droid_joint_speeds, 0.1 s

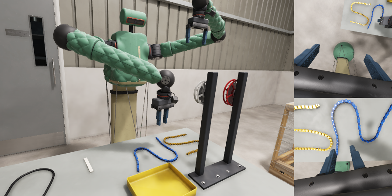R joints 93 30 -111 93 -89 70 -133, 823 -90 990, -1 -1 -100, 26 -97 0, 34. L joints 112 46 -89 110 109 -100 65, 695 182 1397, 0 0 -100, 0 -100 0, 110. Torso joints 813. Camera 1431 -464 1275, -88 42 -23, 42 91 4

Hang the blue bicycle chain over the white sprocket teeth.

[-0.16, -0.24, -0.15, -0.36, 0.06, -0.28, -0.16, 0.69, 0.01, 0.00, 0.00, 0.00, 0.01, -0.01, 0.00, 0.00, -0.006]
